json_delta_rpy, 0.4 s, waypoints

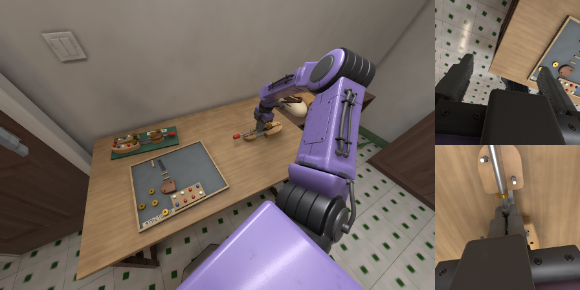R 428 -602 56, 1 3 -100, 97 -25 0, 7. L 600 240 316, 0 0 -100, 0 -100 0, 94. Base. Head -39 49. Camera 111 -50 598, 51 -41 -75, -63 -78 0

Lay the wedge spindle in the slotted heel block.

{"right": {"position": {"x": 0.2, "y": 0.4, "z": -10.5}, "rotation": {"roll": 2.8, "pitch": -0.9, "yaw": 0.1}, "grip": 0.00}, "left": {"position": {"x": -0.5, "y": 0.1, "z": -0.3}}, "head": {"pan": 0.7, "tilt": -0.1}}
